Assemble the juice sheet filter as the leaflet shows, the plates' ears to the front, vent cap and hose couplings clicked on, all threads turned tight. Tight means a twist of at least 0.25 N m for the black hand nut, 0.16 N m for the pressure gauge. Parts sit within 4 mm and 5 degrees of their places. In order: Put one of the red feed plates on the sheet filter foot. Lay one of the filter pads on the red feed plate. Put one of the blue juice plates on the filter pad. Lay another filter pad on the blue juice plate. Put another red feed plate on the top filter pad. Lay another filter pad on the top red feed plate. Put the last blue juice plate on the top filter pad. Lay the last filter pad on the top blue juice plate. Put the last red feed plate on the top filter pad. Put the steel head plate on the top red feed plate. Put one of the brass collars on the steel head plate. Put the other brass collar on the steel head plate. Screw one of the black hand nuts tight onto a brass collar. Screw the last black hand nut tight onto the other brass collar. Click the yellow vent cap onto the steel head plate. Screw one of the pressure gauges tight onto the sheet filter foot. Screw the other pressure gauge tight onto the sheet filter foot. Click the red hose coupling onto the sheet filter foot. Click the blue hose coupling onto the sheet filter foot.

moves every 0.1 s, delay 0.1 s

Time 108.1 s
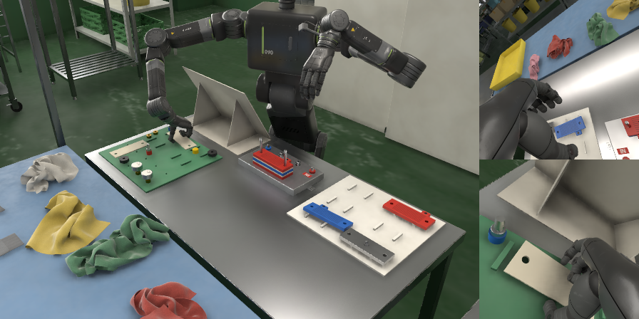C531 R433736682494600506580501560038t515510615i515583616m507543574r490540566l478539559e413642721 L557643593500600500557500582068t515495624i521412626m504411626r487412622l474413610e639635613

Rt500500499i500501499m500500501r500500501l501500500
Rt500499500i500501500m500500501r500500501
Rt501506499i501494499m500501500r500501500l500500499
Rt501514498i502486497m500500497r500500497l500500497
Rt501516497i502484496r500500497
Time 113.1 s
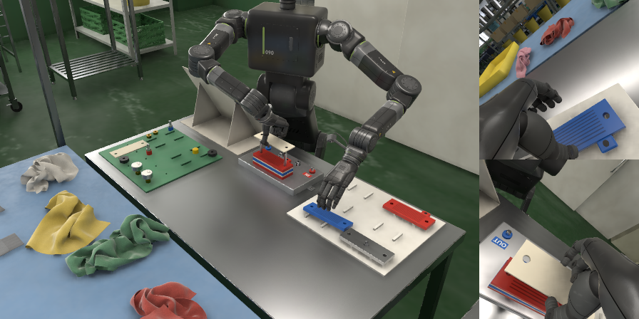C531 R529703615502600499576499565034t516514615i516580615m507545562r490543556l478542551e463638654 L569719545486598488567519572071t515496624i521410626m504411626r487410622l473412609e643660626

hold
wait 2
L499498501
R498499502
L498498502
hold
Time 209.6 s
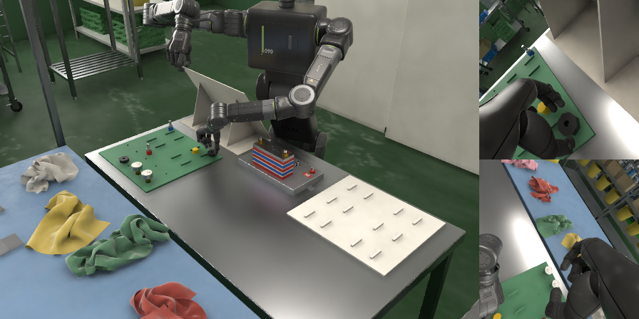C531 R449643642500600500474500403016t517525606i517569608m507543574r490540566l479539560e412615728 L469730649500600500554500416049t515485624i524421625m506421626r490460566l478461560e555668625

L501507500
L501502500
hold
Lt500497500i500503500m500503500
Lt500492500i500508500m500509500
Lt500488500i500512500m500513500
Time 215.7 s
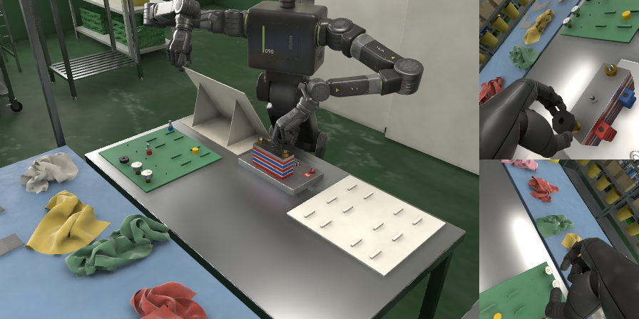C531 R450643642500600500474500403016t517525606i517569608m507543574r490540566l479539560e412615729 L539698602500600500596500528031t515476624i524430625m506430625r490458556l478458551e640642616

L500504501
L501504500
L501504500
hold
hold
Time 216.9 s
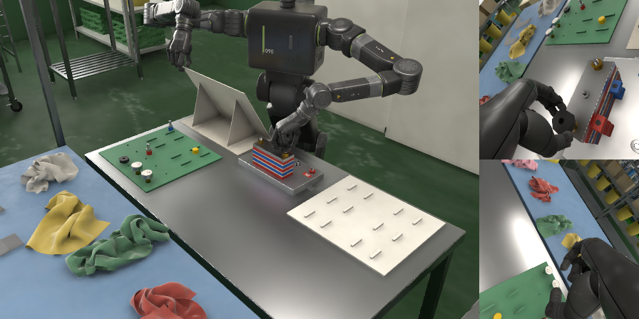C531 R450643642500600500474500403016t517525606i517569608m507543574r490540566l479539560e412615729 L539700602500600500600500494031t516476624i524430625m506430625r490458556l478458551e638642614

L500500500500540500500
L500500501501537500500t501484496i499509498m500507498
L499502502501525500500t500495499i500503499m500502499
L498503503500511500500t500501500i500499500m500499500
L496503504i500498500m500498500
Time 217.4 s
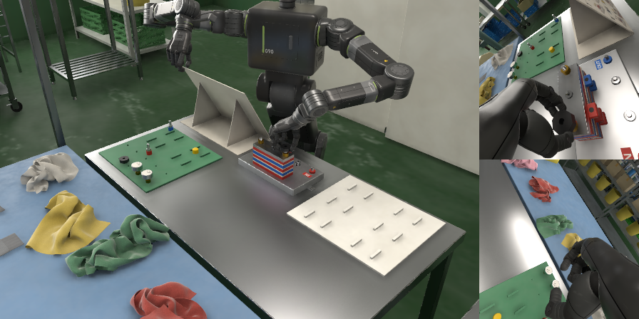C531 R450643642500600500474500403016t517525606i517569608m507543574r490540566l479539560e412615729 L539701603500600500585500447033t516478624i524430625m506431624r490458556l478458551e631644610

L494502504t499500500i500497501m500497501
L489500501t500500499i500497500m500497500
L483499497t500502499i500494500m500494500r500501501l500501501
L480499498r500503503
L479498503t499496500m500497501r500502506l501502505
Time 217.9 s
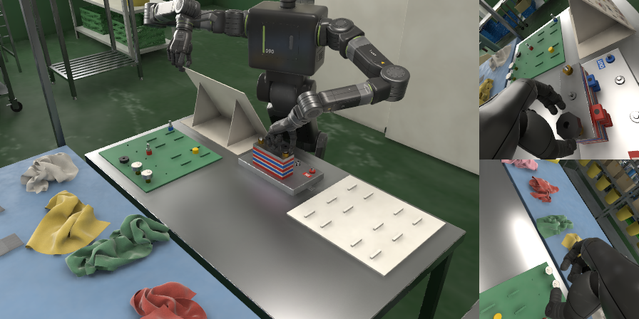C531 R450643642500600500474500403016t517525606i517569608m507543574r490540566l479539560e412615729 L534702602500600500585500447051t516490624i524424625m506424625r490459557l478459552e625645608

L482498509t499492500l501501504
L487498515t501490500m501499500r500500503l501502504
L494498520t503489500r500500502l501501503
L501498522t507490500r500500502e504498501
L509499520t510493501r500500502l500500502e510497503
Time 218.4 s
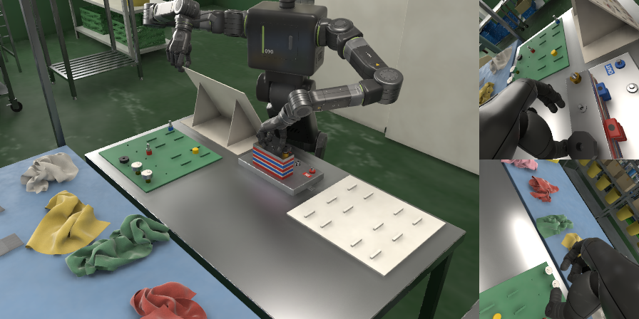C531 R449643642500600501474501403016t517525606i517569608m507543574r490540566l479539560e412615729 L528701607500600499584500447041t507479623i524423625m507422625r490460563l479462558e622646607

L516501515t512499501r500500502e514497505
L520501507t510505501r500500502
L521501499t506508501l500499501
L517501491t502511501
L512500487t498510501
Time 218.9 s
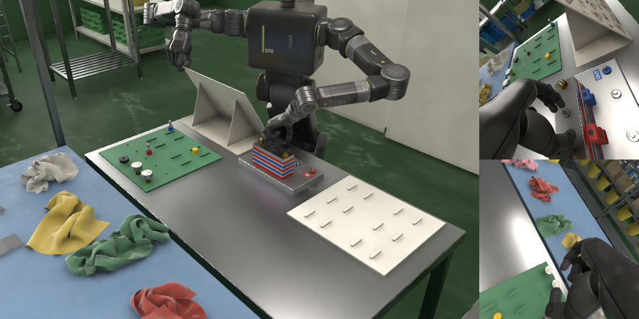C531 R450643642500600500474500403016t517525606i517569608m507543574r490540566l479539560e412615729 L536701610500600500585500447041t522479624i524423625m507422625r490460566l479461559e629644610

L506500484t496509501
L500499482t494507501
L492499484t492505500
L486499488t491501500
L483499494t491498499
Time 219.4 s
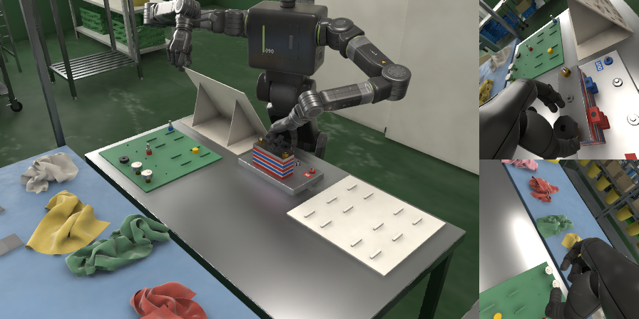C531 R450643642500600500474500403016t517525606i517569608m507543574r490540566l479539560e412615729 L535702603500600500585500447054t518492625i524423625m507422625r490460566l479461560e627645609

L481498501t493494499
L483498508t496491499
L487498514t499490500
L494498519t503490500
L501499521t506490500e504496500
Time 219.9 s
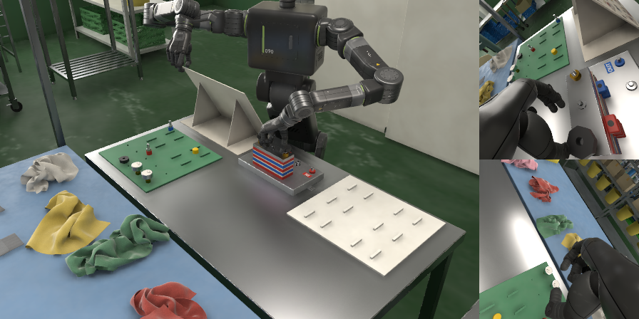C531 R449643642500600501474501403016t517525606i517569608m507543574r490540566l479539560e412615729 L528702605500600500585500447049t506486624i524423625m507422625r490460566l479461560e622646607

L508499520t509492500e509496502
L515500515t512498501
L520501508t511504502
L521501500t509508502
L518501491t505511502
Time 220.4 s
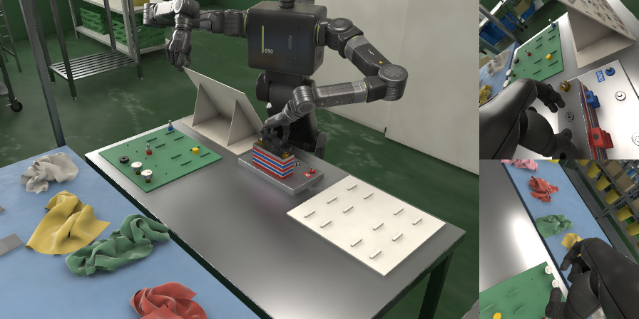C531 R449643643500600500474500403016t517525606i517569608m507543574r490540566l479539560e412615729 L534701612500600500585500447036t520474624i524423625m507422625r490460566l479461560e628644609

L513501486t500512501
L507501482t496512501
L500500481t494510500
L492499484t492507500
L486498488t491502499
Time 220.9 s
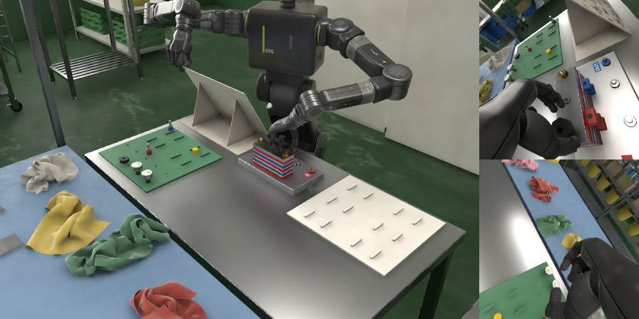C531 R450643642500600500474500403016t517525606i517569608m507543574r490540566l479539560e412615729 L536702603500600500585500447054t518491625i524423625m507422625r490460566l479461560e628645610

L483498495t491498499
L482499502t495495500
L485499508t497492500
L488499513t500490500
L493499512t503489500
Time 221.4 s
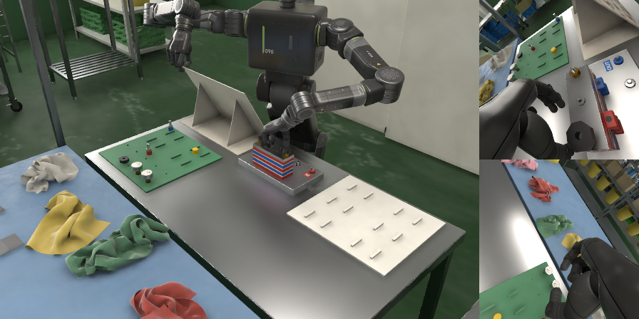C531 R450643642500600501474500403016t517525606i517569608m507543574r490540566l479539560e412615729 L529702604500600500585500447053t508490624i524423625m507422625r490460566l479461560e622646607

Lt506489500
Lt508491500
Lt508495500
Lt508497500
L502499503t508500501
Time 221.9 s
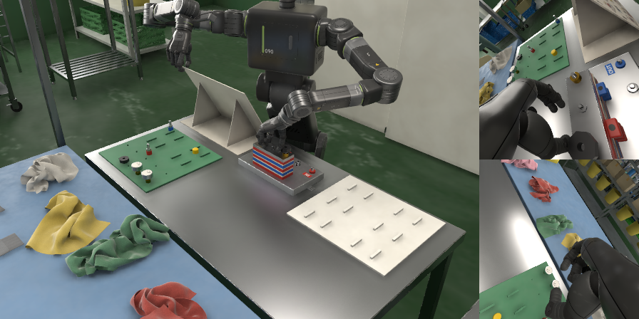C531 R449643642500600500474500403016t517525606i517569608m507543574r490540566l479539560e412615729 L527702605500600500585500447041t512478623i524423625m507422625r490460566l479461560e621646607

L503499509t508501501
L505500516t508503501e506496501
L511501518t508505501
L516500513t507508501
L520501506t505510501
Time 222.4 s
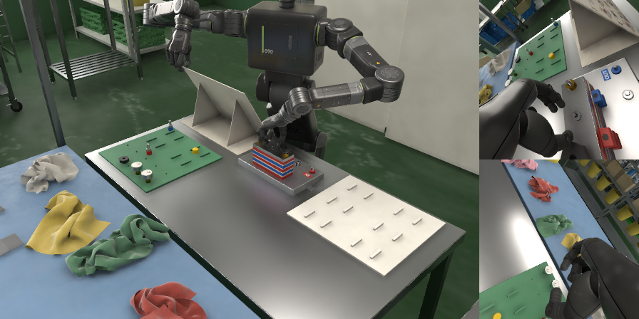C531 R449643643500600500474500403016t517525606i517569608m507543574r490540566l479539560e412615729 L530701611500600500585500447038t519476624i524423625m507422625r490460566l479461560e625645608

L521501499t502511501
L518501492t498511501
L513500486t495510500
L506500484t494505500
L500500483t494502500
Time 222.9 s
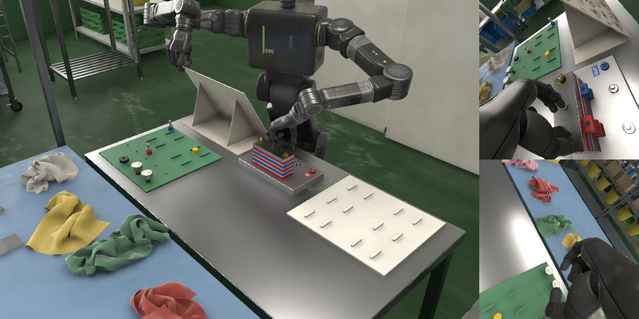C531 R450643642500600500474500403016t517525606i517569608m507543574r490540566l479539560e412615729 L537702606500600500585500447052t518489625i524423625m507422625r490460566l479461560e630644610

L492499486t494499500
L487499489t496497500
L484499496t496495499
L483499502t498493499
L485498509t499491499
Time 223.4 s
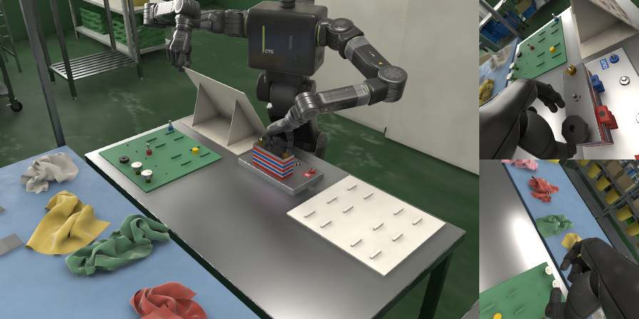C531 R450643642500600501474500403016t517525606i517569608m507543574r490540566l479539560e412615729 L531702602500600500585500447054t512491624i524423625m507422625r490460566l479461560e623645608

L488499515t501490500
L494499519t504490500
L501499521t507490500e504498501
L510499519t509493500e511496503
L517500515t510499501
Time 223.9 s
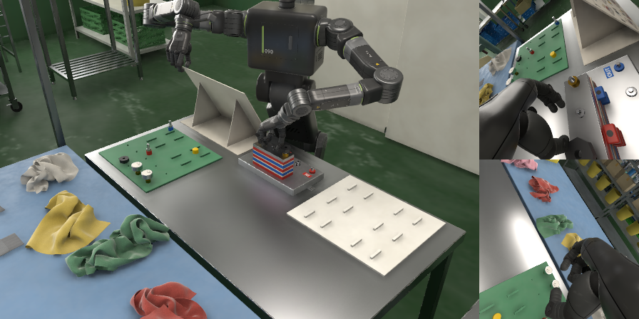C531 R449643642500600500474500403016t517525606i517569608m507543574r490540566l479539560e412615729 L528702609500600499585500447038t511475623i524423625m507422625r490460566l479461560e623645607

L520501508t508504501
L521502500t506508502
L518502492t503510501
L514501486t500512501
L508501482t496512501
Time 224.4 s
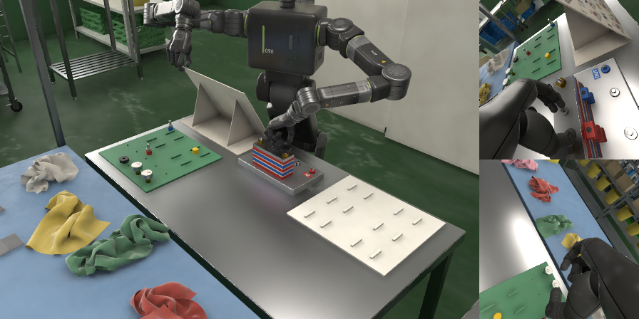C531 R450643643500600500474500403016t517525606i517569608m507543574r490540566l479539560e412615729 L536702609500600500585500447041t523478624i524423625m507422625r490460566l479461560e630644610

L501500481t493511501
L493500484t492507500
L487499487t491503500
L484499494t492498500
L482499502t494494500
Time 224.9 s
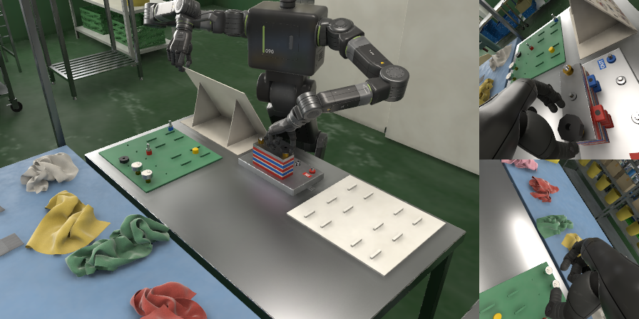C531 R450643642500600501474500403016t517525606i517569608m507543574r490540566l479539560e412615729 L533702602500600500585500447054t514492625i524423625m507422625r490460566l479461560e625645608

L485499509t497494500
L489499514t500491500e493499497
L495499519t503490500e499498499
L501499520t506490500e504498501
L509499519t509492500
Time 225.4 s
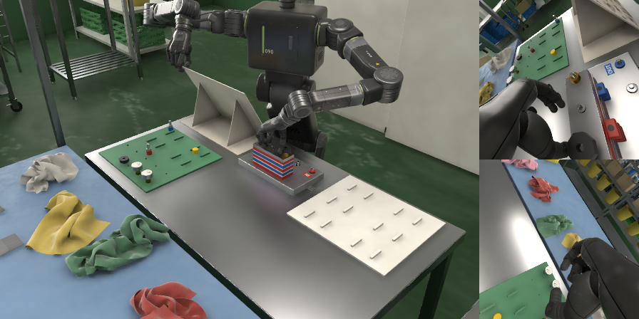C531 R449643642500600501474501403016t517525606i517569608m507543574r490540566l479539560e412615729 L528702607500600500585500447044t506482624i524423625m507422625r490460566l479461560e622645607

L516500515t511497500
L520501508t511503501
L522502500t509507501
L519502492t505510502
L515502486t501513502
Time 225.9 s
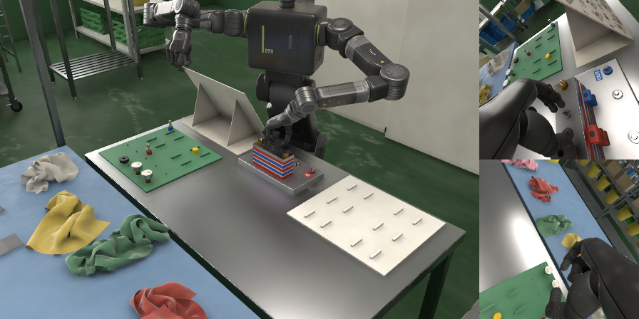C531 R450643643500600500474500403016t517525606i517569608m507543574r490540566l479539560e412615729 L535702611500600500585500447040t521477624i524423625m507422625r490460566l479461560e629644610

L507500483t498511501
L501500481t494510500
L493500483t492509500
L487499487t491503500
L484499494t491498500
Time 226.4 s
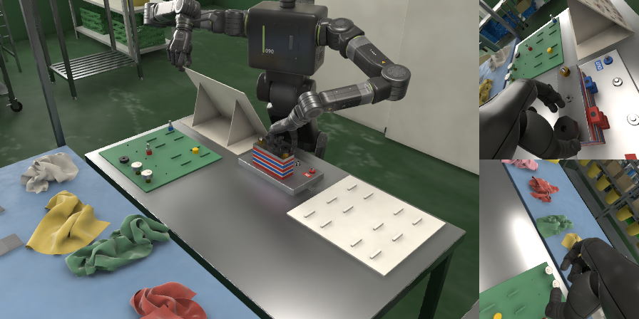C531 R450643642500600500474500403016t517525606i517569608m507543574r490540566l479539560e412615729 L535702603500600500585500447054t518492624i524423625m507422625r490460566l479461560e627645609

L483499502t494495500
L485499509t496491500
L489499513t499491500
L494499512t503490500
Lt506491500
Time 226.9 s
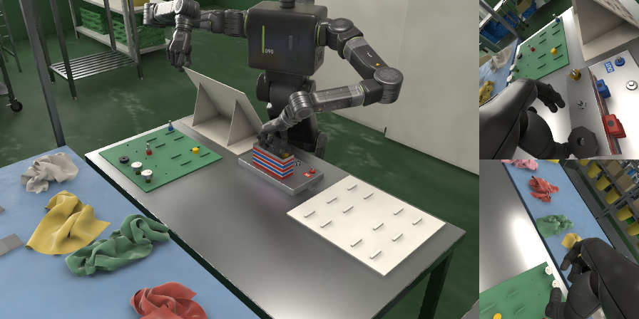C531 R449643642500600501474500403016t517525606i517569608m507543574r490540566l479539560e412615729 L528702605500600500585500447048t508486624i524423625m507422625r490460566l479461560e621646607

Lt508493500
Lt509494500
Lt510495500
L502500507t510496500
L503500514t511496500e503496500
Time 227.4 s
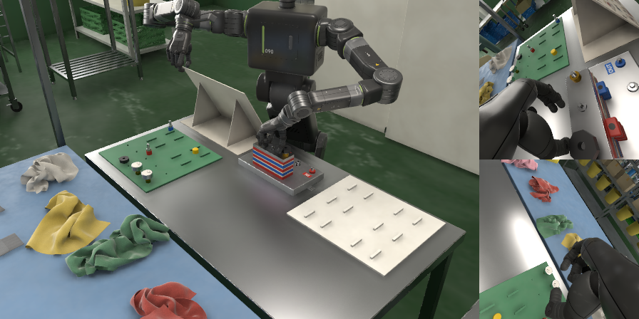C531 R449643642500600501474500403016t517525606i517569608m507543574r490540566l479539560e412615729 L527702605500600499585500447045t510483624i524423625m507422625r490460566l479461560e621646607

L507500519t512497500
L514500519t513498501
L514500515t509504501
L508501513t502506501
L508500510t495505500
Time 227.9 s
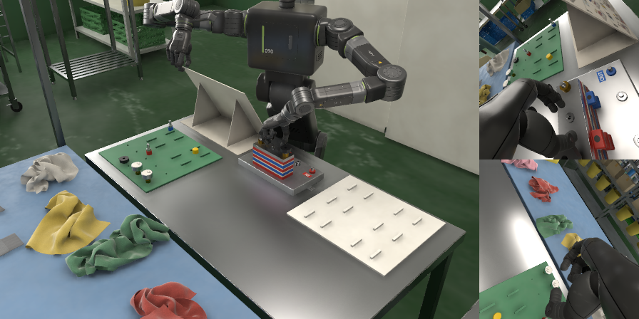C531 R450643643500600500474500403016t517525606i517569608m507543574r490540566l479539560e412615729 L531702613500600499585500447042t522480624i524423625m507422625r490460566l479461560e626645608

L518500504t493504500
L525499494
L523499484
L515498476
L503497474
